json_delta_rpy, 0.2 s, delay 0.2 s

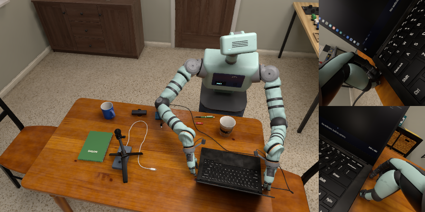R 694 -131 13, 2 34 -94, 100 -5 0, 21, tips 13 16 105, 13 63 105, 5 37 62. L 716 222 14, 6 12 -99, -99 12 -4, 6, tips 13 -29 104, 18 -48 105, 4 -48 105. Base. Camera 1382 -144 1151, -70 -17 -69, -20 98 -4

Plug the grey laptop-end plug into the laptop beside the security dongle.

{"right": {"grip": 0.26}, "left": {"position": {"x": -1.3, "y": 0.2, "z": 0.3}, "grip": 0.00}}
